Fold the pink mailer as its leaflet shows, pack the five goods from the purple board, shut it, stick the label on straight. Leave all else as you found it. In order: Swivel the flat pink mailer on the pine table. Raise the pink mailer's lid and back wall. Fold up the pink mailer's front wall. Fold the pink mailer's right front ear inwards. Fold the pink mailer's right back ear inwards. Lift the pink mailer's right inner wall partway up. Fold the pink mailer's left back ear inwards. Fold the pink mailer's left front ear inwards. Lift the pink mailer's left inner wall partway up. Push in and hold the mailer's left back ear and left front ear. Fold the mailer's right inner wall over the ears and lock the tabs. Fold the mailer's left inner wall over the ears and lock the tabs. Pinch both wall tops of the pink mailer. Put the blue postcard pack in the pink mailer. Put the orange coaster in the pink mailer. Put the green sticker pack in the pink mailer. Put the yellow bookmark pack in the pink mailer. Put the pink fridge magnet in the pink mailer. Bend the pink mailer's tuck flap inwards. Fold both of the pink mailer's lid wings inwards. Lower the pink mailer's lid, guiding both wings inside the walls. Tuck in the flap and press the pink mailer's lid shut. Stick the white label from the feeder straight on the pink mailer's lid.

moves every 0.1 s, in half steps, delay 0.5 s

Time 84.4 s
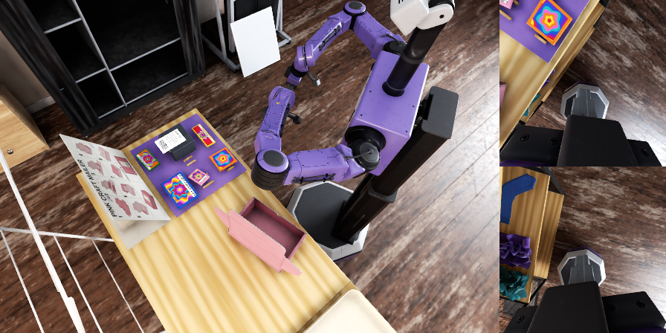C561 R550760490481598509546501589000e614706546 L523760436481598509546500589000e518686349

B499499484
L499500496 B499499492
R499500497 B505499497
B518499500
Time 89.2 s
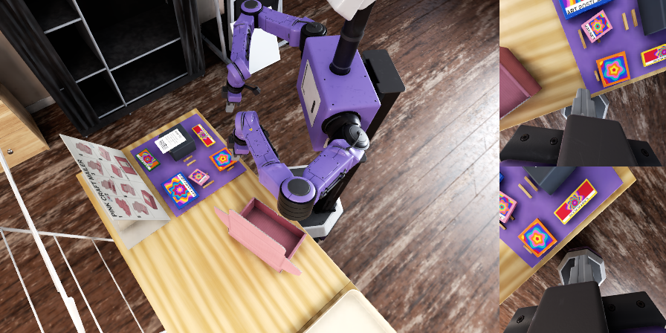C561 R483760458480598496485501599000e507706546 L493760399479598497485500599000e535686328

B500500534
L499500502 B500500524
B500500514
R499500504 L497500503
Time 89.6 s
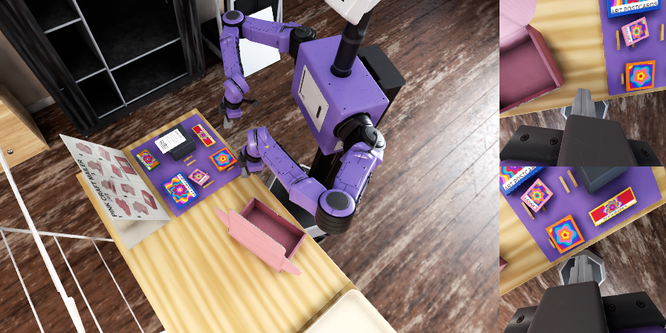C561 R483760438481598493467501595000e489706527 L503760381480598493467500595000e558686319

hold
hold
R500500500
hold
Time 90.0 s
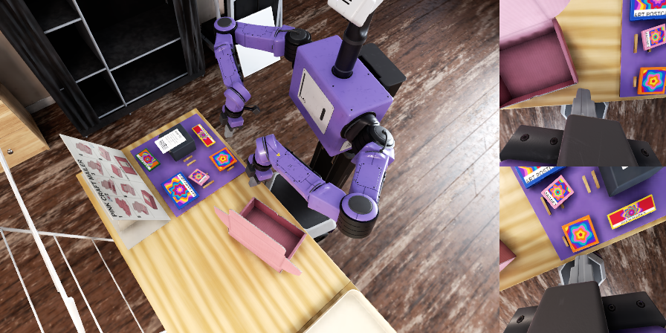C561 R484760428481598491459500591000e481706517 L509760374481598491459500591000e571686316

hold
hold
hold
R500506500e500506500 L500506500e500506500
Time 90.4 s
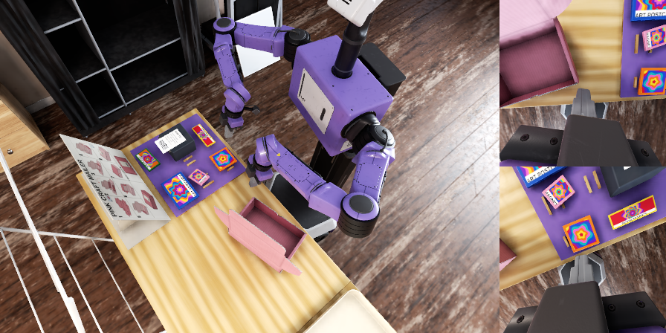C561 R484760428481598491459501591000e481706516 L509760374481598491458500591000e572686316

R500520500e500520500 L500520500e500520500
R500536500e500536500 L500536500e500536500
R500542500e500544500 L500542500e500544500
R500534500e500536500 L500534500e500536500
R500518500 L500518500
hold
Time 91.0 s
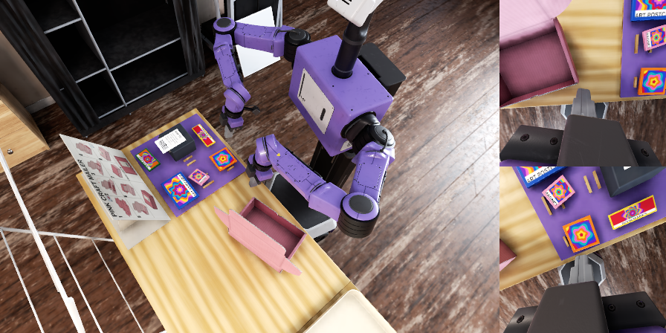C561 R484760428481598491459501591000e481706516 L509760374481598491459500591000e572686316

hold
R473502493500498500500 L470504500500496500500
R442506484500494500500 L434506500500494500500
R403510475500490500500e495516483 L394512501500490500500e430508537
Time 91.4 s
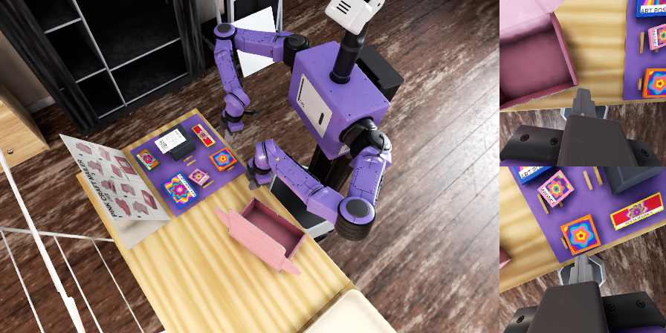C561 R484766428481598491459501591000e481713516 L509767374481598491459500591000e572693316

R380514469500488500500e494522475 L369516499500486500500e417516549
R368516465500488500500e491524465 L357522497500484500500e413524556
R367518462499488502500e491520454 L351524495502484501500e411530566
R368522460499486502500e491522446 L355532492501484503500e415536572
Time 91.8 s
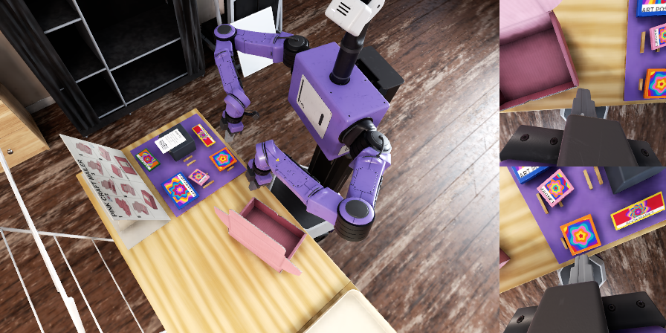C561 R483767428481598491458501591000e481714516 L508767374481598491458500591000e571693317

R368526458499486502500e493522436 L357540486501484503500e419548580
R369530456499486502500e494524426 L364552478499484502500e427560582
R372536455499488504500e496522414 L374562473499486502500e431568588
R377548453499488504500e503524401 L404560471501488503500e452562576
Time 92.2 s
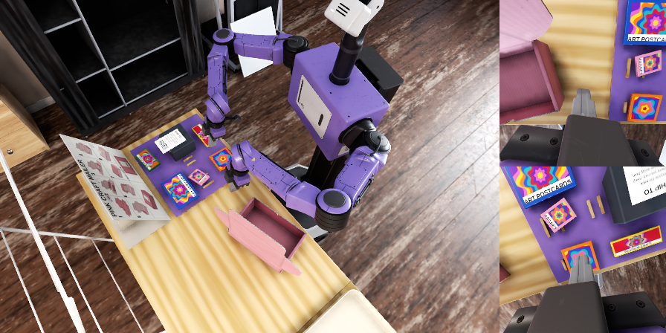C561 R464769422483598490453500588000e480717512 L487770373482598489451501587000e557695325

R387556452499488504500e509522389 L436550476501492504500e470548555
R415554460499490504500e514520399 L470528483
R445542470499492504500 L488512492499498504500
R472524484
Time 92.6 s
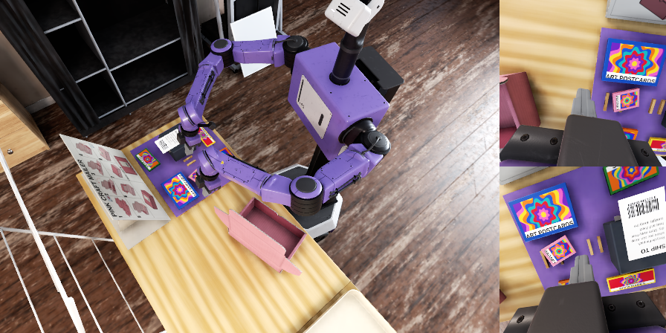C561 R441774415484598489445500584000e478720500 L462777371484598488443501582000e542703338

R487510493
hold
hold
hold
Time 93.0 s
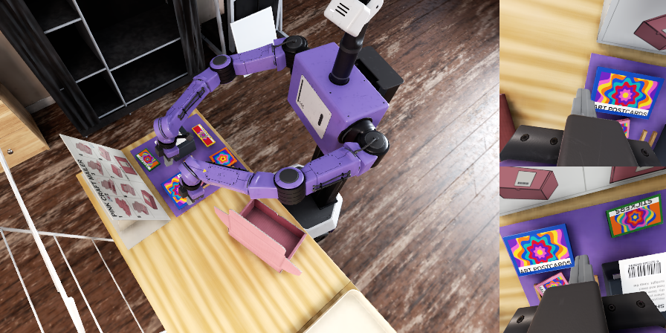C561 R421783407485598488440500580000e479724481 L448786366485598488438500579000e535713350

hold
L502500501
R503510497 L499510502
R507528492 L497530503
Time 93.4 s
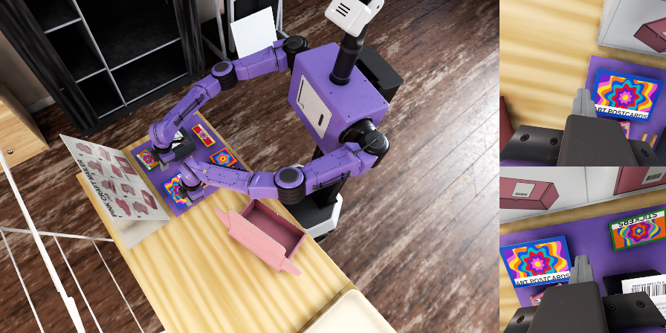C561 R417786405484598487438500578000e481725475 L448786366484598487438500578000e535713350

R510546489 L496548505
R508554490 L495556507
R507552492 L495550507
R505542493 L495540507
R506526494 L495526507
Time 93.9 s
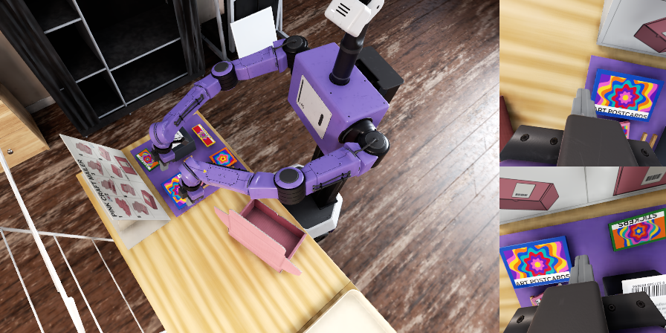C561 R417787405483598487438500579000e481725476 L448787366483598487438500578000e535713350

R508514490 L495514509
R510504489 L492506512
R508500488 L491500514
R507494492 L492494510
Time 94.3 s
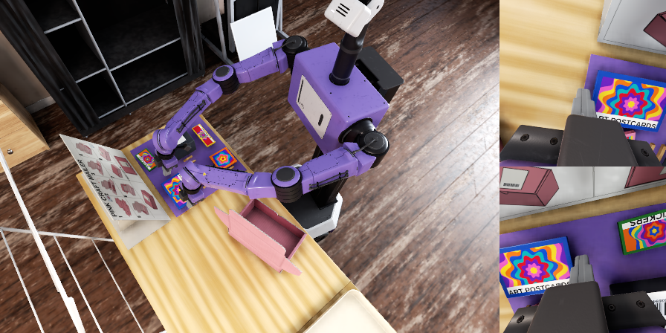C561 R419795403484598487438500579000e482728473 L447795367484598487438500578000e534718354

R507484492 L495484507
R507468492e495494507 L497468508
R507448492e494488511 L498448506e502478482
R507448492 L497446508
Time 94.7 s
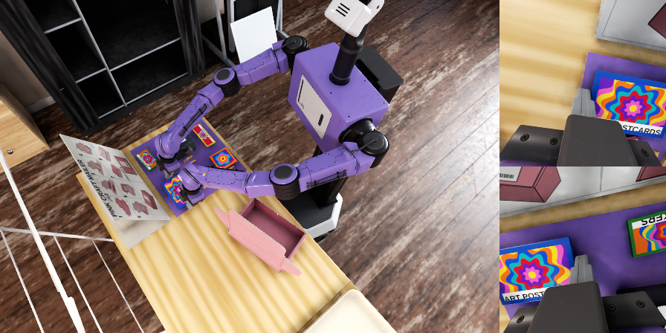C561 R420799401484598487438500579000e483729471 L446799369484598487438500578000e533720357

R507464492 L497464508
hold
L497496508
hold
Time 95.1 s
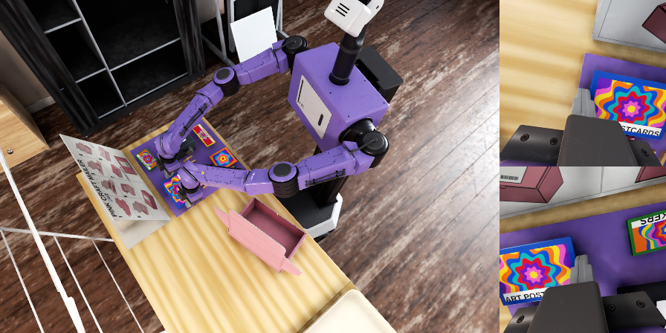C561 R420797401483598488439499579000e483728471 L445797369484598486438501578000e532719358

hold
hold
R518476496 L507476509502502501500
R535454497497502497500 L522454510502504501500
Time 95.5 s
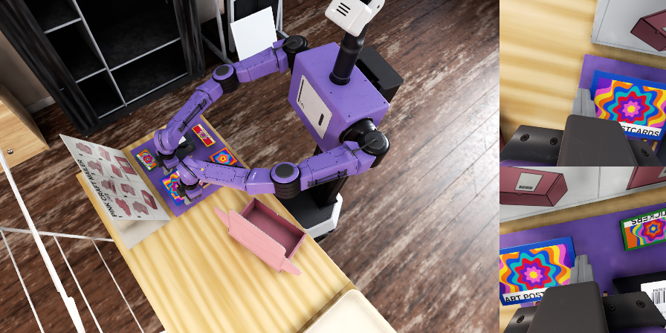C561 R420790401483598488439498579000e482727473 L445790369484598486438501578000e533716356

R564434499497506497500 L545434510504508501500
R590430498497510497500e484480564 L569428507504510501500
R610436494498510499500e488484559 L590434502504512501500
R622448490498508499500 L601448497503512499500e565452411
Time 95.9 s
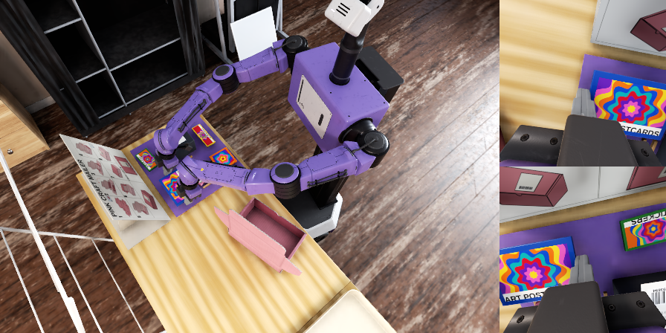C561 R420790401483598488439499579000e482727473 L445790369484598486438501578000e533716356

R626460485499508497500 L606462493504512499500e570460416
R629472482497508497500 L608472489504510499500e574472422
R632482480497510497500 L610480488504510499500e578478428
R634488479497510497500 L610486488503510499500e577486436
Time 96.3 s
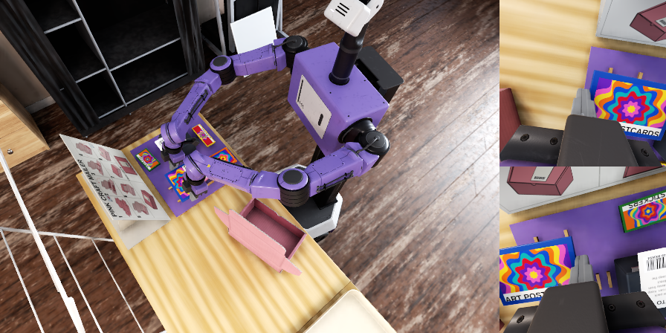C561 R430780402482598489442499582000e479723482 L454780369483598486441501581000e537708346

R634492479497510497500 L613492486503512497500e582490440
R629496477497508497500 L608496487503512497500e582496446
R607498480499506497500 L588500491
R580498483499504497500 L563500495504506499500
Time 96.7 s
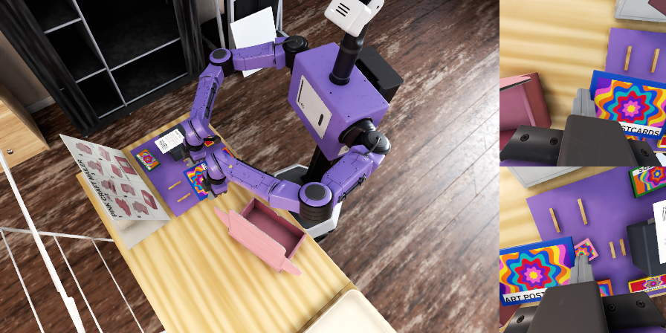C561 R451774401481598490447498585000e478721489 L473774366482598488447501585000e549700330

R546498489 L534500501
R524498492497500497500
hold
hold
